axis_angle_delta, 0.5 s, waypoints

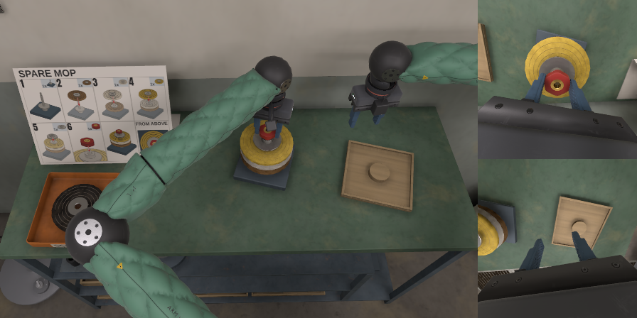R 668 -192 207, 0 0 -100, -20 -98 0, 56. L 750 50 172, 0 0 -100, 58 82 0, 45. Camera 196 329 1007, 50 -18 -85, -35 -94 -1

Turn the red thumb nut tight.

right position: 0.0 0.0 0.0
left position: 0.2 0.1 -0.2; rotation: 0.01 0.00 1.00 17.6; gripper: 5.7
